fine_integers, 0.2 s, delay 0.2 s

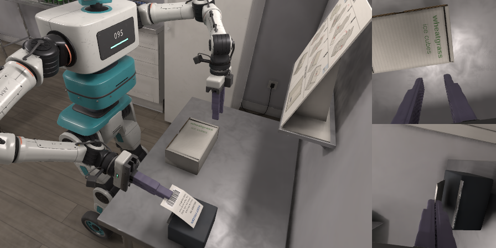R 517 -326 127, 98 2 -21, -21 0 -98, 0. L 534 40 182, 11 0 -99, 1 100 0, 36. Base. Camera 713 -696 741, -29 71 -64, 91 42 5
51683,-32624,12727,-13724,13434,-10894,22,53390,4048,18225,131,30361,-56,3600,0,0,0

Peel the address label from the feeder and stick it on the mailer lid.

48763,-26151,14966,-14301,14097,-10479,0,53384,4047,18229,132,30359,-54,3600,-11,-2,0
